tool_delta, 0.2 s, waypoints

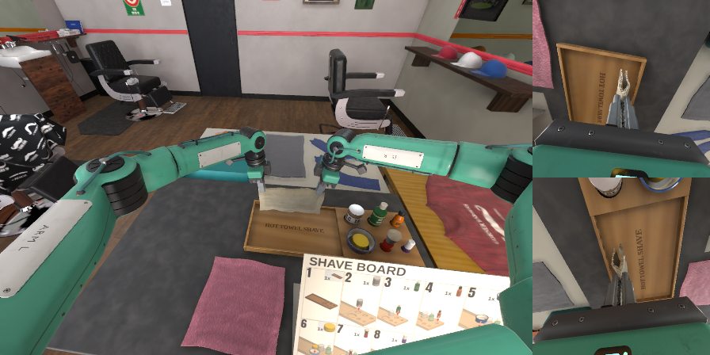R 192 526 525, -15 99 3, -13 1 -99, 4. L -15 536 551, 16 99 -3, 13 1 99, 4. Base. Head -9 41. Camera 695, 0 66 75, 100 0 0

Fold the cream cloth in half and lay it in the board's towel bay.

R523480499500500499497 L478519507499500500498 B500500500 E500500
